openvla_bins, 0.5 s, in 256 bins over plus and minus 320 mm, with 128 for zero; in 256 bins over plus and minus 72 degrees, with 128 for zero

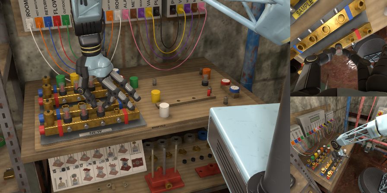R -155 20 1048, 7 88 47, 95 9 -30, 16, tips 0 -20 177, 30 126 156, 0 20 177, -30 126 155. Camera 630, -2 -88 -48

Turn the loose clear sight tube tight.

128 128 128 130 197 166 3 128 128 128 128 128 128 128 128 128 128 128 128
